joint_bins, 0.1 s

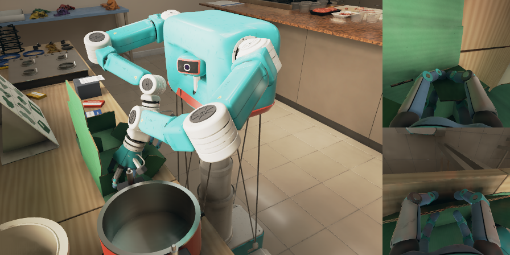R joints 86 17 -93 116 52 -72 79, 315 51 39, 31 24 -92, 63 68 38, 44, tips 0 -29 123, 29 0 123, 0 29 123, -29 0 123. L joints 68 52 -85 120 41 -73 -39, 454 176 29, 49 -3 -87, 59 75 30, 4, tips 0 10 122, 9 0 122, 0 -8 122, -7 0 123. Torso joints 483. Base. Camera 563 896 607, -39 -77 -50, -88 47 -4

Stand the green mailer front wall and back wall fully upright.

128 128 128 128 128 128 128 80 128 133 128 124 128 128 128 125 128 132 128 128 128 128 128 128 128 128 128 0 128 128 128 128 128 128 128 128 128 128 128 128 128 128 128 128
